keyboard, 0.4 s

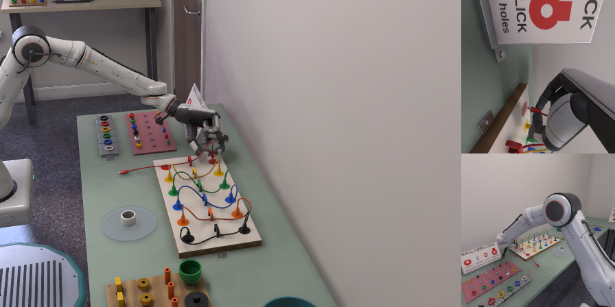R -16 948 1499, 35 57 -74, 92 -5 40, 0, tips 24 51 154, 26 79 156, 9 64 89, -14 61 79, -31 59 72. Base. Camera 1002, 2 53 85, 100 -4 0

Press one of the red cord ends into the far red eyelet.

> f4 s3
